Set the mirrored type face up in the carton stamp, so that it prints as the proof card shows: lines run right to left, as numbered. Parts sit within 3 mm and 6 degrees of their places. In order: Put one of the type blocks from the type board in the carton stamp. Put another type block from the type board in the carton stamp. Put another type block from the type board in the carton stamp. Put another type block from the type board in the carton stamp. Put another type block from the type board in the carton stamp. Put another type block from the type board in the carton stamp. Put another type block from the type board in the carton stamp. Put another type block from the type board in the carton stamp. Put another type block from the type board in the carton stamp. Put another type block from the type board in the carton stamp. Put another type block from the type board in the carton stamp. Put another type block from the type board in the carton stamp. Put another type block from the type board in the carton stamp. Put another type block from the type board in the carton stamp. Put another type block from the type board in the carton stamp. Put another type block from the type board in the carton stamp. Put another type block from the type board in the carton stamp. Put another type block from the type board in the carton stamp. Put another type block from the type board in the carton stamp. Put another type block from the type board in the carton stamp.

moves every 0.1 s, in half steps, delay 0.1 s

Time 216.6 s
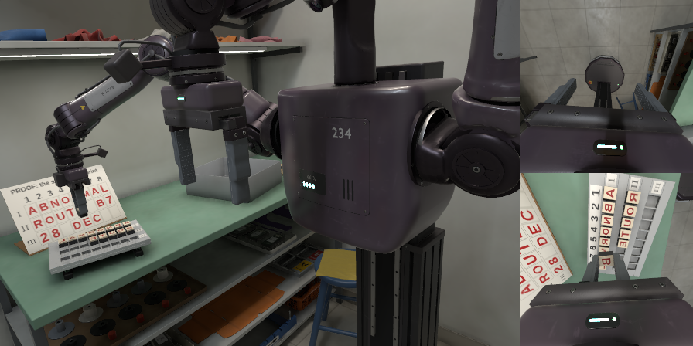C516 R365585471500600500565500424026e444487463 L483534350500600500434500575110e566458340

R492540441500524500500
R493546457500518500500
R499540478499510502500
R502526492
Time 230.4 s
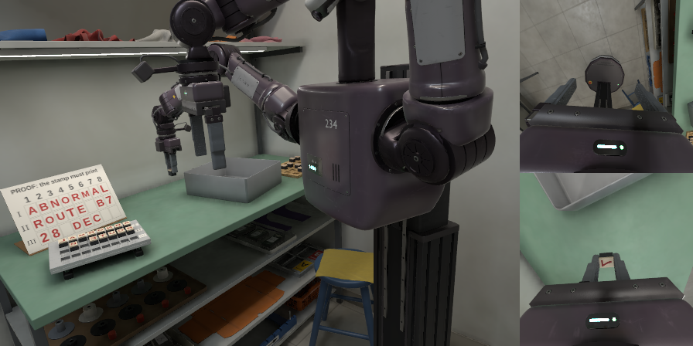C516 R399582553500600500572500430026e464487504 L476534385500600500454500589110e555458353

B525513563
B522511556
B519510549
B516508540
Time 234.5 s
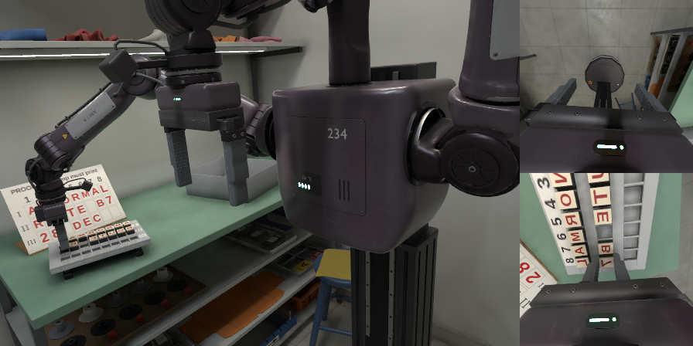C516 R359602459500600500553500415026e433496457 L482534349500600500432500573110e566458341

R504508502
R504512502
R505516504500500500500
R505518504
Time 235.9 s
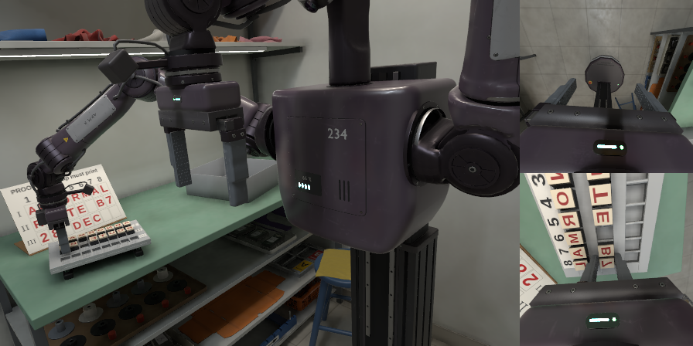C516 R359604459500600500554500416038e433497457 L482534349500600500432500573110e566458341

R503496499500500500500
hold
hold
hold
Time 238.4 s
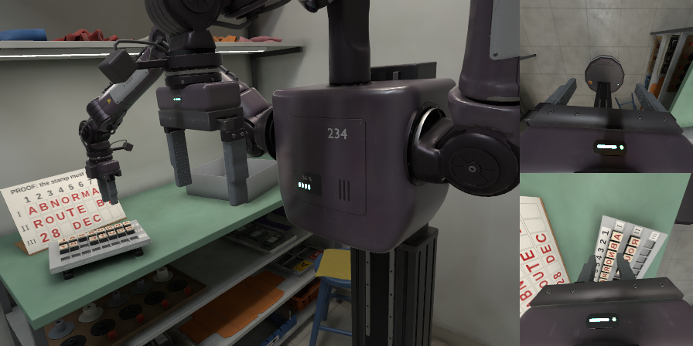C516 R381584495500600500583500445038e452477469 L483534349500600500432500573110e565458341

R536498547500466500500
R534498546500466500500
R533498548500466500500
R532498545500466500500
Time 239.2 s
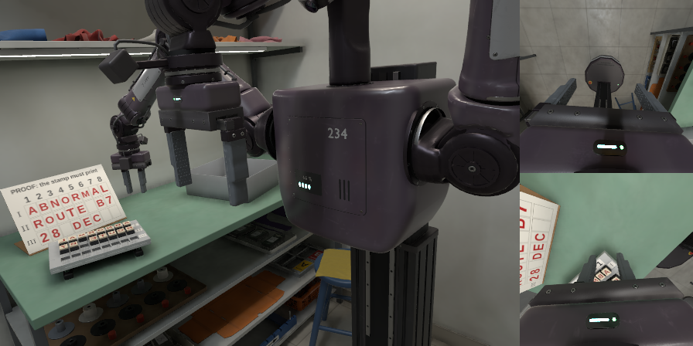C516 R394584514500600500600500495038e454476470 L482534349500600500432500573110e565458341

R507498508500482500500
hold
hold
hold
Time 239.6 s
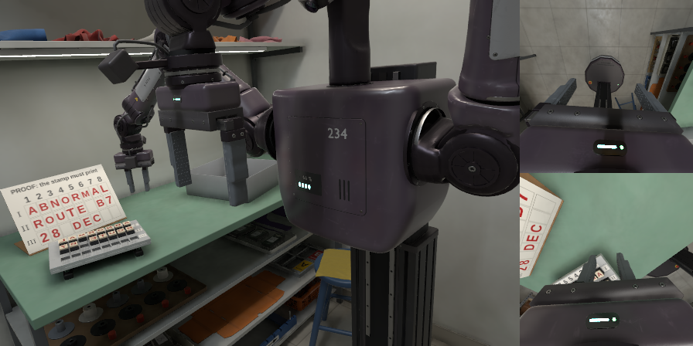C516 R394584515500600500600500507038e454476470 L482534349500600500432500573110e565458341

B498498494
B495495484
B491492473
R505500504500500500500 B488489463
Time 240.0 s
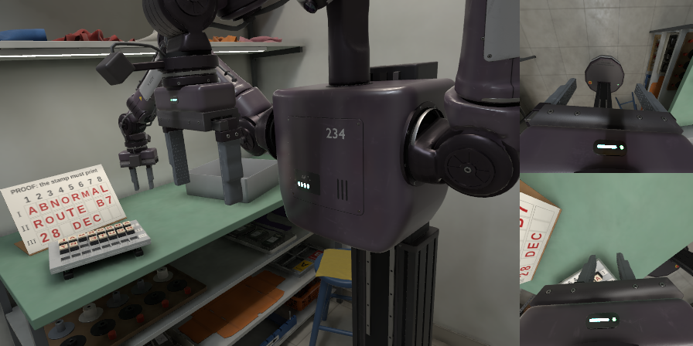C516 R399584524500600500600500502038e456476477 L480534354500600500436500576110e562458343

B485485453
B482483444
R502498501 B479481437
B477480432
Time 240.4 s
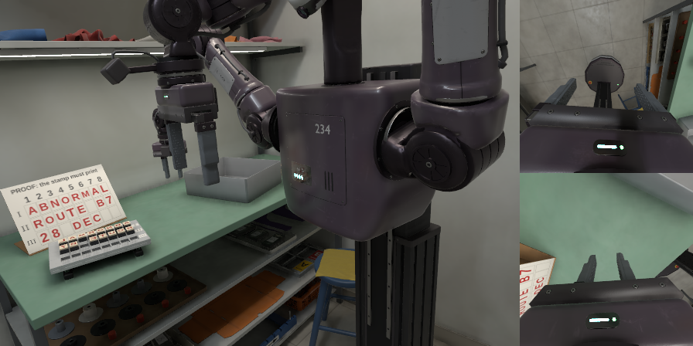C516 R421584559500600500599500485038e470476503 L472534378500600500449500586110e551458353

B476479428
B475478425
B474478424
B474478424
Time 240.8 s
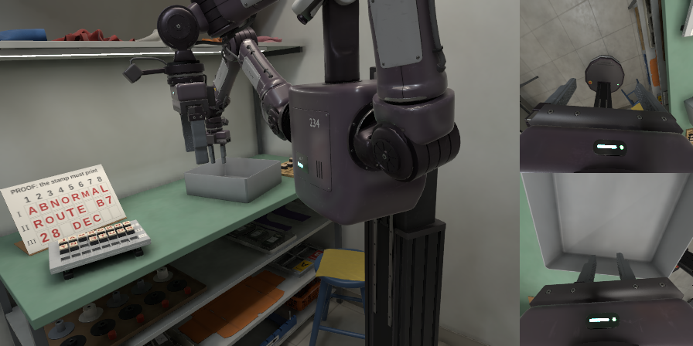C516 R461584600500600500593500463038e495476533 L468534412500600500471500596110e540458368

B476479426
B477480430
B479481436
B481483444
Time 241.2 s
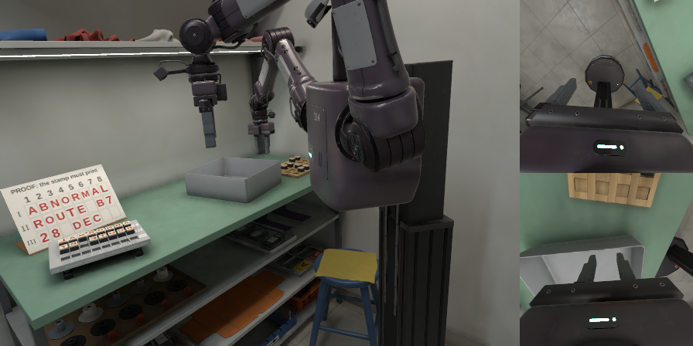C516 R506584629500600500582500443038e524476556 L472534444500600500492500600110e532458386

B484486452
B487488460
B491491470
B495494482
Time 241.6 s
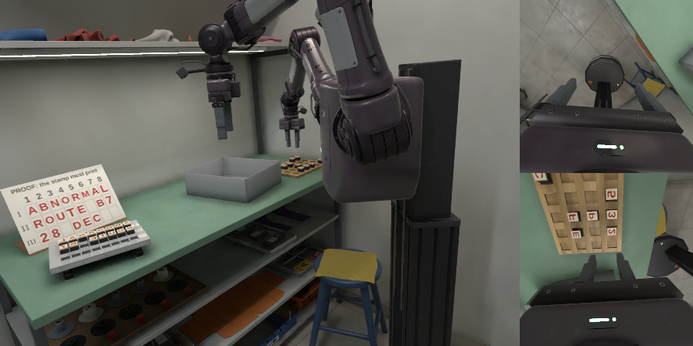C516 R536584641500600500574500433038e543476566 L478534463500600500506500600110e529458396

B498498492
hold
hold
hold
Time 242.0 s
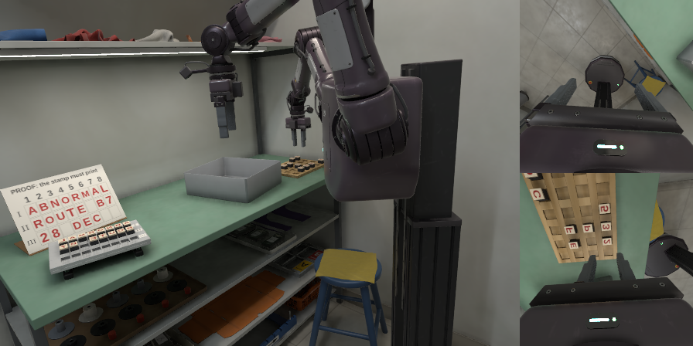C516 R537583641500600500574500432038e545476567 L477534463500600500506500600110e529458397

R504500500
hold
hold
hold
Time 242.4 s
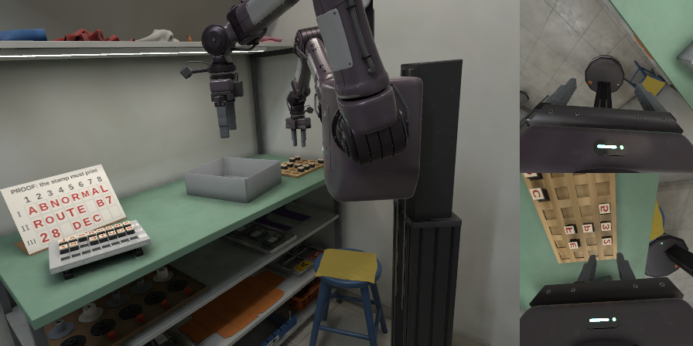C516 R537584641500600500574500432038e545476567 L478534463500600500506500600110e529458397

hold
R503522497
R505550498
R505576498
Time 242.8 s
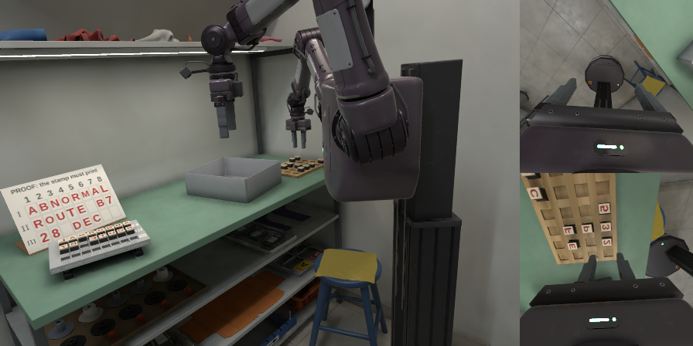C516 R537589641500600500574500432038e545479570 L478534463500600500506500600110e529458397

R503590499
R501584498
R502566496
R504544495
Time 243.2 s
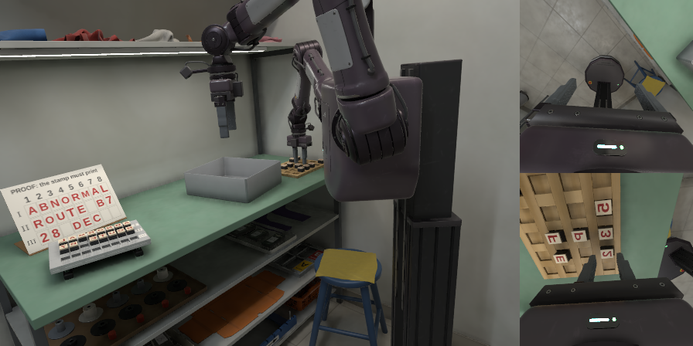C516 R537608641500600500574499432038e544488577 L478534463500600500506500600110e529458397

R502526496
R501510498
hold
hold
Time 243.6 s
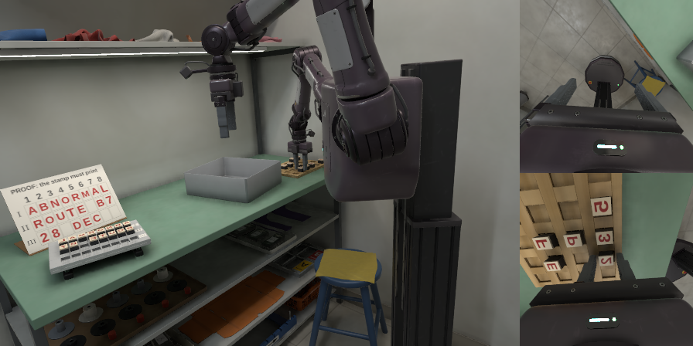C516 R538612641500600500574500432038e543491579 L478534463500600500506500600110e529458397

R501498498502500501482
hold
hold
hold
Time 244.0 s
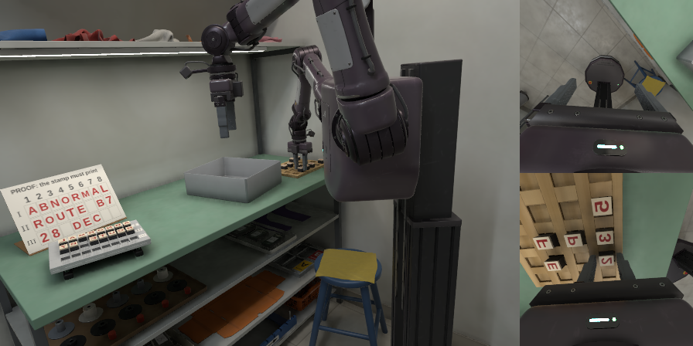C516 R537612641500600501574500432027e543490579 L478534463500600500506500600110e529458397

hold
hold
R503494497
R503482497500500500493
R501468498500500500504
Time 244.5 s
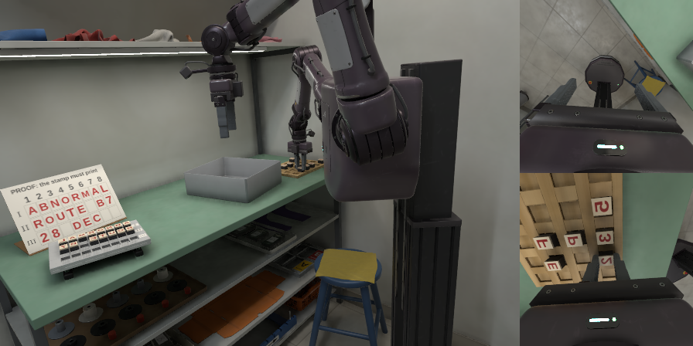C516 R538611641500600501574500432026e543489578 L478534463500600500506500600110e529458397

R500450496
R500432496500502500500
R493424490499506502500
R490424484498508499500
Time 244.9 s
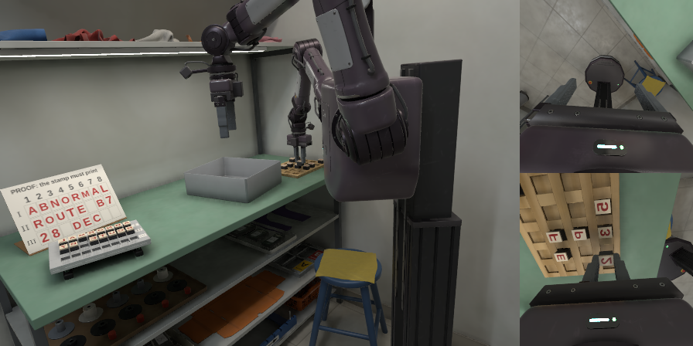C516 R537599641500600501573501431026e544481572 L478534463500600500506500600110e529458397

R479430475498514499500
R466438469500520500500
R457454458500526500500
R452470452500532500500e522476475
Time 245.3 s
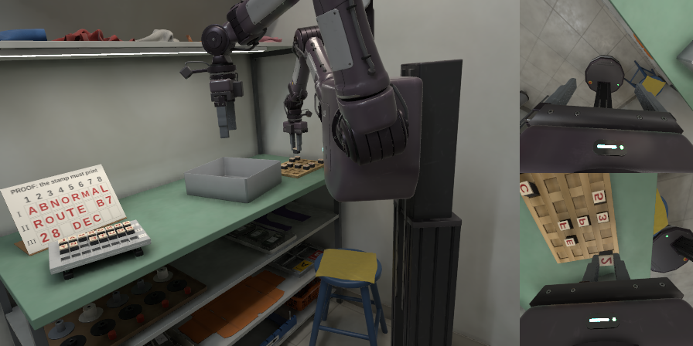C516 R531585635500600501563500423026e544473563 L478534463500600500506500600110e529458397

R447486447500534500500e540484490
R445494446500534500500e534492498
R448498450500532500500e526500505
R454498457500528500500e525508512
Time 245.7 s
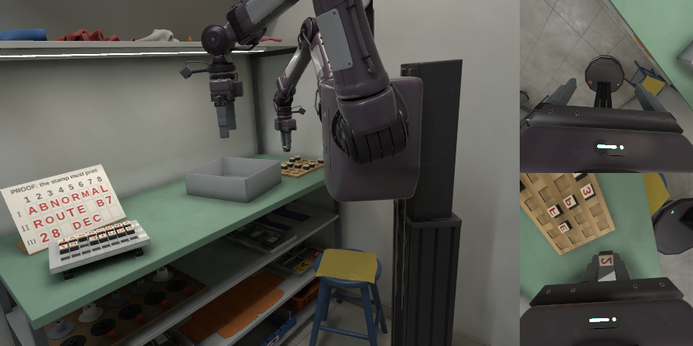C516 R517582622500600500538500408026e552470562 L478534463500600500506500600110e529458397

R468498468500520500500e518510513
R481498478499512502500e508508510
R492498490499506502500e502504505
Re498504504
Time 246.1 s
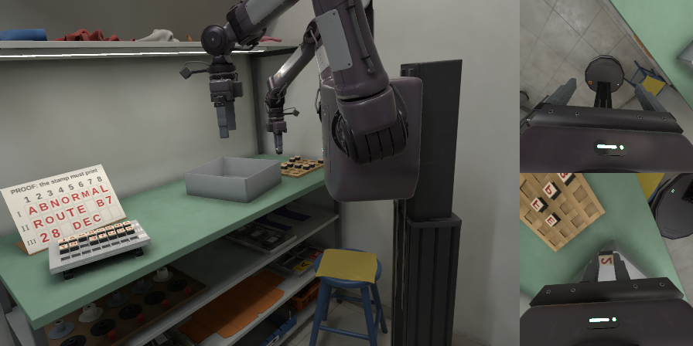C516 R512582618500600500528500404026e556471563 L478534463500600500506500600110e529458397

hold
hold
hold
B502502506
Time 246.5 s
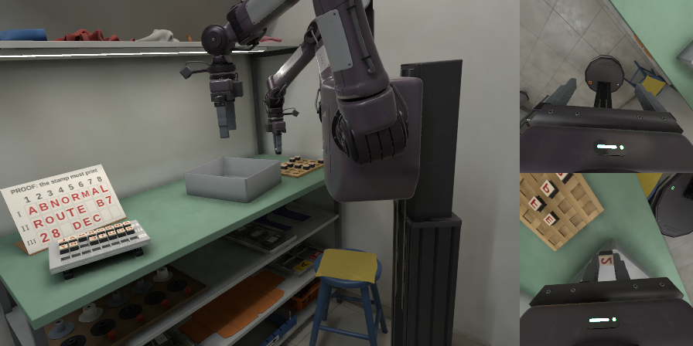C516 R512582618500600500528500404026e556471563 L478534463500600500506500600110e529458397

B505505517
B508509529
B510513540
B513517550
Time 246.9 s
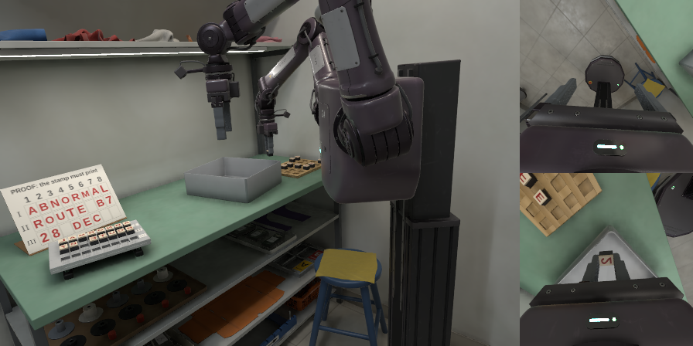C516 R495582609500600500536500407026e544471558 L474534452500600500498500600110e531458390

B515520558
B517522565
B518523570
B518524573
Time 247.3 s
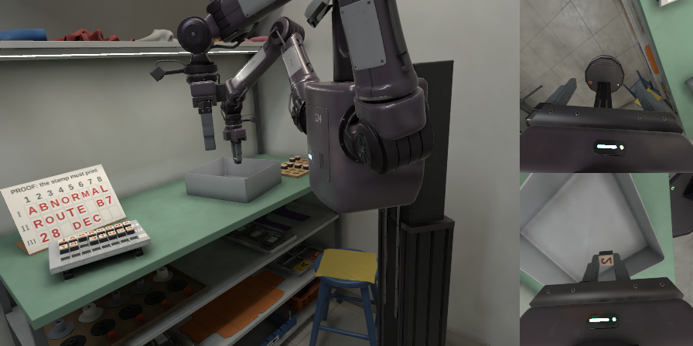C516 R460582581500600500554500416026e517471541 L470534423500600500478500598110e538458374

B518525575
B518524574
B518523571
B517522566
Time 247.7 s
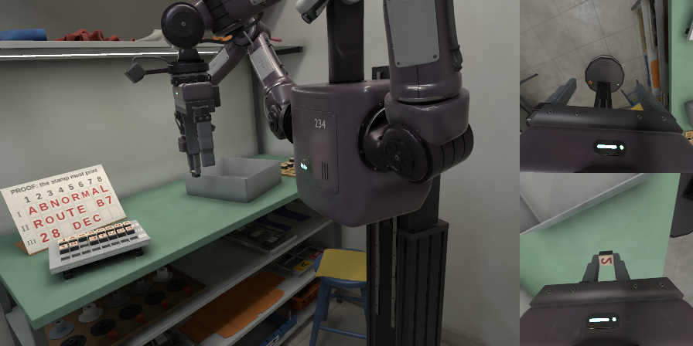C516 R426582542500600500572500430026e491471516 L473534390500600500456500590110e550458358

B515520561
B513517553
B511514543
B508510532
